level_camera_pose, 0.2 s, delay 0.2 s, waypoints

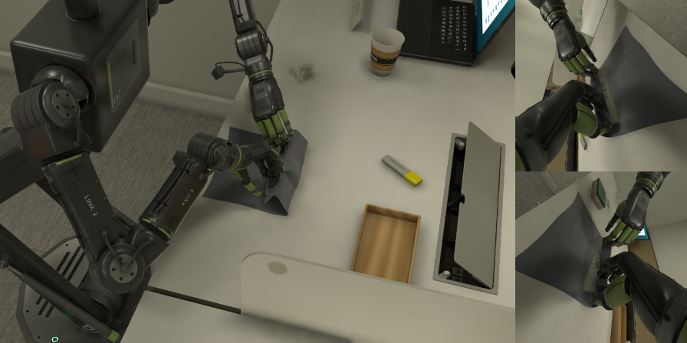R 77 1220 1214, 49 86 -11, 36 -8 93, 36, tips 15 21 124, 21 72 126, 4 73 125, -12 73 122, -27 74 109. L 112 1220 1378, 49 86 -13, 10 9 99, 36, tips 15 -21 125, 21 -73 126, 4 -72 125, -12 -73 122, -28 -75 109. Base. Camera 2020, 4 70 72, 100 -5 0
R519805554549586489536492593036t500500500i500500500m500500500r500500500l500500500 L528805594549586487510509599036t500500500i500500500m500500500r500500500l500500500 B500500500

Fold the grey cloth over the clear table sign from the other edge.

R509805554538592492537493593036m500500499 L520805599537592490508507599036m500499500l500501500 B501499500
